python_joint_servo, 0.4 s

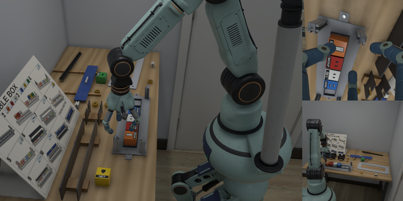R joints -14 10 118 -4 41 32, 376 94 910, 0 -1 -100, 96 -27 0, 64, tips 0 -40 146, 35 21 146, -34 20 147. Torso joints 215. Base. Camera 281 896 1620, -1 -80 -59, -100 -3 6
arm.servo_j([-0.241, 0.183, 2.065, -0.072, 0.723, 0.566])
arm.gripper.move(0.064)
arm.move_thumb(0.000, -0.040, 0.146)
arm.move_index(0.035, 0.021, 0.146)
arm.move_middle(-0.034, 0.020, 0.147)
torso.move(0.215)
base.move(0.000, 0.000, 0.000)

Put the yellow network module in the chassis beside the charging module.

arm.servo_j([-0.459, 0.322, 1.862, -0.104, 0.798, 0.629])
arm.gripper.move(0.063)
arm.move_index(0.035, 0.020, 0.146)
arm.move_middle(-0.034, 0.020, 0.146)
